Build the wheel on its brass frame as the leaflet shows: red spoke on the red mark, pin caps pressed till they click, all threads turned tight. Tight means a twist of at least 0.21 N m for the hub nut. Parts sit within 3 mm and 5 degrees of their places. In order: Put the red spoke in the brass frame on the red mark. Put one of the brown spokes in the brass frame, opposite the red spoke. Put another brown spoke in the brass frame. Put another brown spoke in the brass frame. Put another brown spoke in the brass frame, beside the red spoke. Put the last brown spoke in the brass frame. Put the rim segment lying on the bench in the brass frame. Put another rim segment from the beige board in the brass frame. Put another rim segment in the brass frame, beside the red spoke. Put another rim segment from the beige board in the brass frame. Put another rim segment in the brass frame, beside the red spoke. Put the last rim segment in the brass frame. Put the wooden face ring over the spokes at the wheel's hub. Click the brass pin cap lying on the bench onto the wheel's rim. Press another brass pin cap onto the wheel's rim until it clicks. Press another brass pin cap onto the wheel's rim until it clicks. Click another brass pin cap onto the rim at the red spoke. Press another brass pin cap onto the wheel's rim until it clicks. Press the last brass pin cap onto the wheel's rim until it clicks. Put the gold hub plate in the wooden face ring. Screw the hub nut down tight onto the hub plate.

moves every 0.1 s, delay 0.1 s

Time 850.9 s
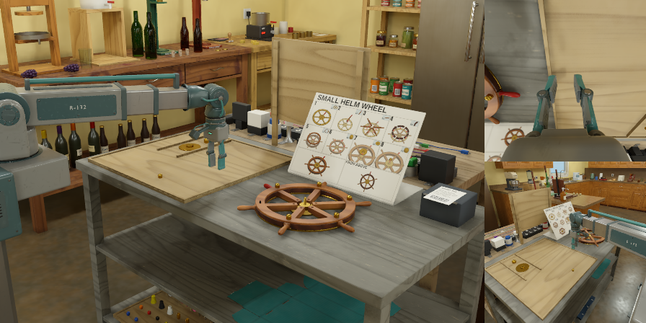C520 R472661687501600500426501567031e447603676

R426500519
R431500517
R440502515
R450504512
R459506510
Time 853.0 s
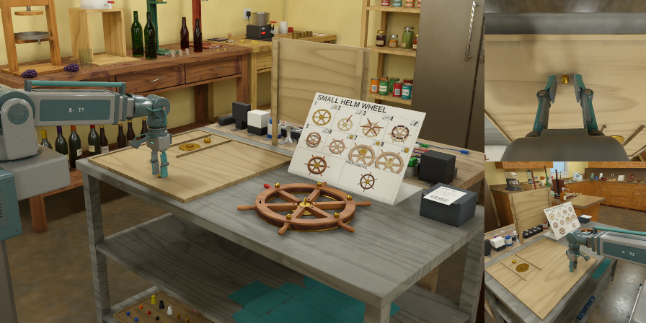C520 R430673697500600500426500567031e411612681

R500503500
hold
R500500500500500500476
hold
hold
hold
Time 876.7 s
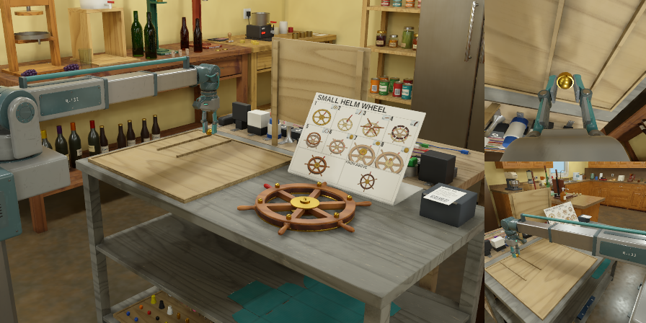C520 R470661787500600500408500539028e455603767

R535494429500478500500
R537498426500477500500
R537499425500477500500
R537499425500477500500
R537499425500477500500
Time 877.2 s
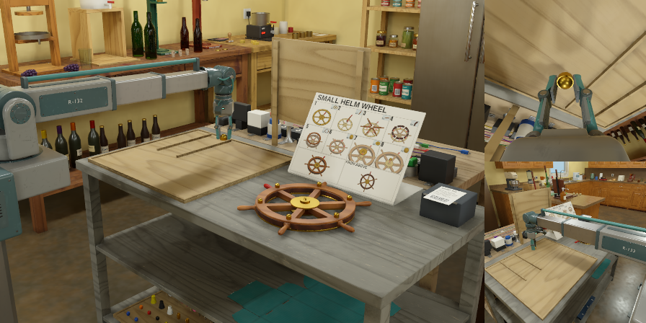C520 R486659756500600500400499506028e468602738

R537499425499477499500
R537499425499477499500
R537499425499477499500
R537499426500477500500
R537499426500477500500
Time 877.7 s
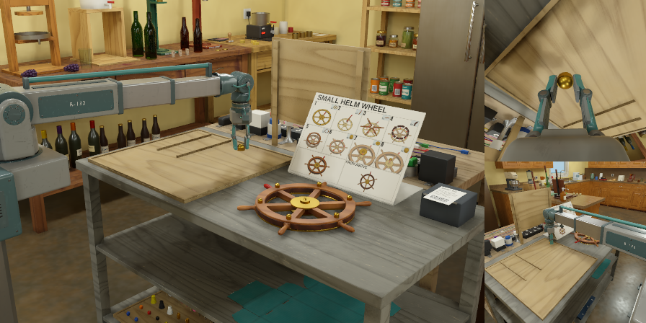C520 R502659724500600500404500472028e481602710

R537499425500476500500
R537499425499476500500
R537499425499477500500
R538499425499477499500
R538499425500477499500
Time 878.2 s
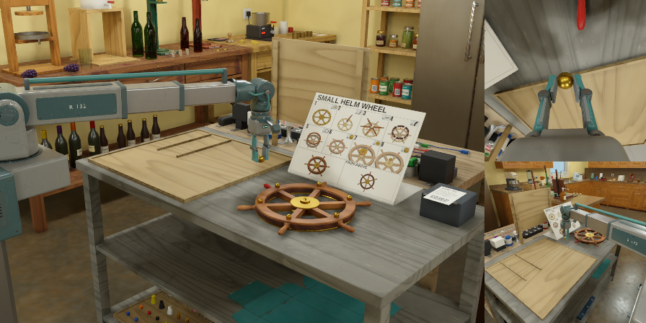C520 R517659695500600500417500444028e493601687

R537499425500476499500
R537499425500477500500
R537499426499477500500
R536499427499477500500
R533500434499479500500
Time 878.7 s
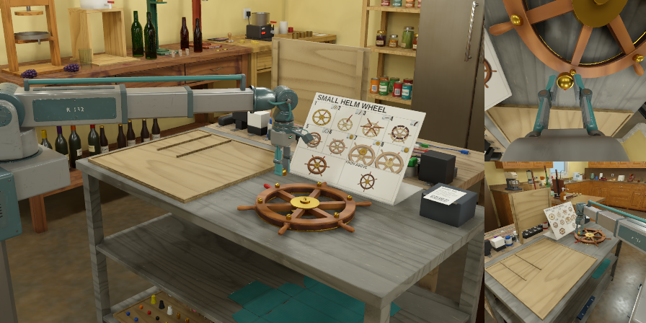C520 R535659660500600500444500417028e511601654

R528501442500482500500
R523502453500485500500
R519504461500488499500
R515509470500491499500
R512513477499493500500
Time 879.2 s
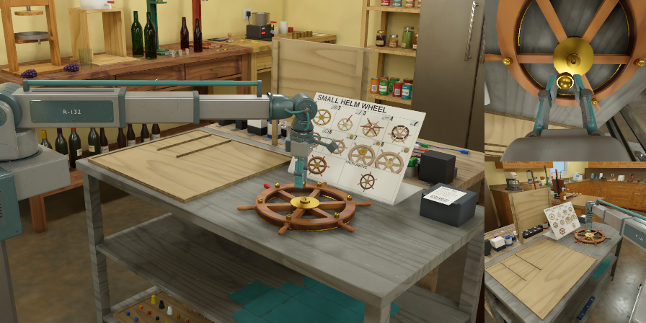C520 R545660640500600500463500407028e519602639

R507513486
R503510493
R501505498
R500503500
R500501500
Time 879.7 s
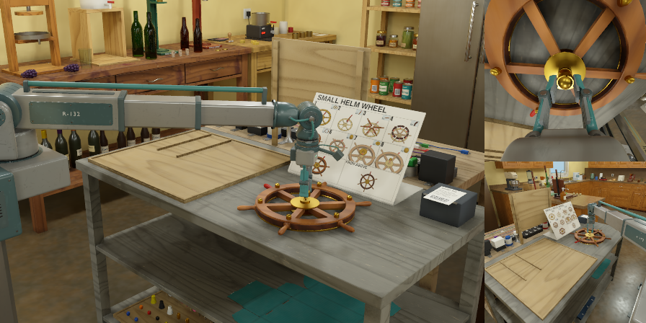C520 R547664636500600500467500405028e522606634

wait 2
R500500500
R500501500
R499503500
R499504500
R499504500
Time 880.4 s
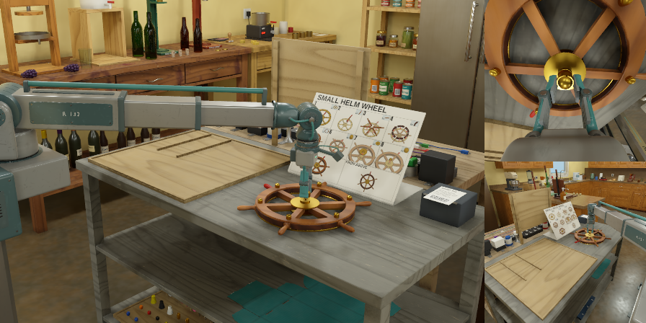C520 R547665636500600500467500406028e522606634

R500504500
R500504500
R500504500
R500500500
hold
